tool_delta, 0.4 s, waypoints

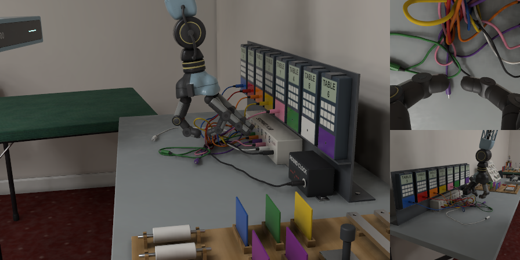R 16 350 1196, 12 99 -4, 95 -13 -28, 16, tips 0 -21 158, 30 121 160, 0 18 160, -30 124 157. Base. Camera 411, -1 27 96, 100 3 0

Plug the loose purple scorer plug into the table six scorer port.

R463489533500503486500t500500500i500504496m500499501r500500500 B500500500
